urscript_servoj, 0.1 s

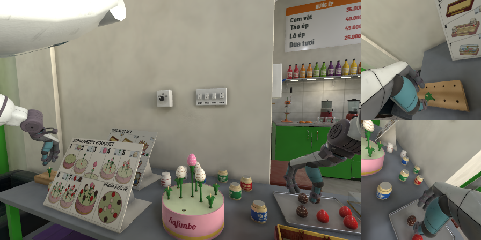R joints 93 65 -103 79 115 -33 -41, 742 -471 93, 2 0 -100, 79 62 1, 44, tips 21 25 153, 33 90 154, 9 90 155. L joints 112 83 -123 96 47 -49 63, 610 703 131, -8 14 -99, -87 -50 0, 31, tips 21 -33 154, 34 -84 155, 9 -84 155. Torso joints 535. Base. Camera 34 -296 417, 92 37 -9, 37 -93 -2
servoj([1.6186, 1.1270, -1.7972, 1.3746, 2.0083, -0.5801, -0.7131]) # right
rq_move(160) # right
set_thumb([0.021, 0.025, 0.153]) # right
set_index([0.033, 0.090, 0.154]) # right
set_middle([0.009, 0.090, 0.155]) # right
servoj([1.9546, 1.4545, -2.1394, 1.6702, 0.8154, -0.8592, 1.0969]) # left
rq_move(189) # left
set_thumb([0.021, -0.033, 0.154]) # left
set_index([0.034, -0.084, 0.155]) # left
set_middle([0.009, -0.084, 0.155]) # left
set_torso([0.535])
set_base([0.000, 0.000, 0.0000])

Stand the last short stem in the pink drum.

servoj([1.6183, 1.1260, -1.7971, 1.3735, 2.0087, -0.5804, -0.7133]) # right
rq_move(161) # right
set_thumb([0.021, 0.026, 0.153]) # right
servoj([1.9404, 1.4444, -2.1423, 1.6653, 0.7956, -0.8596, 1.1255]) # left
set_index([0.034, -0.085, 0.154]) # left
set_base([0.000, 0.000, -0.0002])
